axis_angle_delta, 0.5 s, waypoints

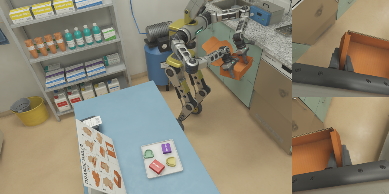R 481 -113 83, 47 0 -88, 0 -100 0, 9. L 481 107 84, 47 0 -88, 0 -100 0, 9. Base. Camera 981 -1490 1165, -55 51 -66, 75 65 -11

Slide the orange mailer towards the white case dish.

right position: 0.0 0.1 0.0; rotation: -0.10 0.73 0.68 0.1; gripper: 0.7
left position: 0.0 0.0 0.0; rotation: -0.05 -0.45 0.89 0.1; gripper: 0.6
base: 9.9 -1.1 -12.2
